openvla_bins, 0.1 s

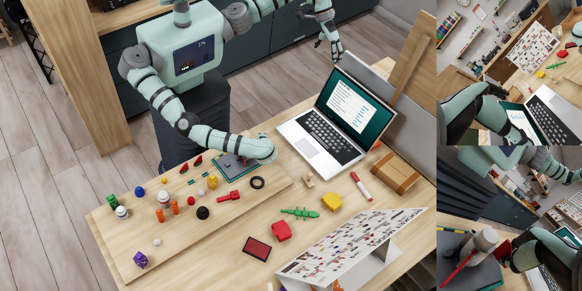R 162 11 1437, -1 45 89, 21 -87 44, 0, tips 14 34 103, 18 43 106, 1 42 105. L 383 -330 1301, 2 60 80, -56 -66 50, 81, tips 13 10 103, 18 -89 104, 3 -90 105. Base. Camera 1254, -2 -60 -80

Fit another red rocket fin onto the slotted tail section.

128 129 131 128 128 128 0 128 128 128 128 128 128 128 128 128 128 128 128 128 128 128 255 128 128 128 128 128 128 128 128 128 128 128 128
